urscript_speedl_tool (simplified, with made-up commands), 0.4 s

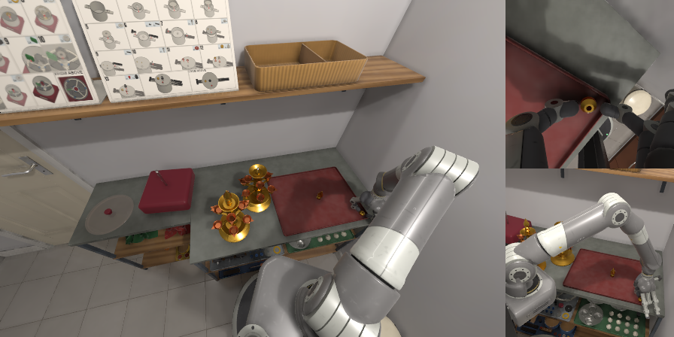R 618 891 409, 7 99 -8, 67 -10 -74, 34, tips 0 -30 158, 30 125 157, 0 27 160, -30 124 158. Base. Head 18 50. Camera 908, 0 77 64, 100 0 0

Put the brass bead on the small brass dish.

speedl(in_tool([0.000, 0.000, 0.000, 0.00, 0.00, 0.00]), a=5)
rq_move(221)
set_thumb([0.000, 0.015, -0.002])
set_index([0.000, 0.000, 0.000])
set_middle([0.000, -0.023, 0.000])
set_ring([0.000, 0.000, 0.000])
set_base([0.000, 0.000, 0.000])
set_head([0.00, 0.00])
